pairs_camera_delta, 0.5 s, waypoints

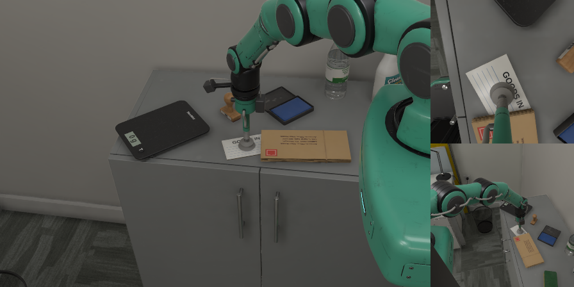R 83 10 1366, 6 75 66, 18 -66 73, 0. Camera 903, -7 -75 -65

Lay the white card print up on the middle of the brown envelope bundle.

position x=+0 y=-15 z=-13 rotation rx=-0.4 ry=-8.9 rz=+10.2
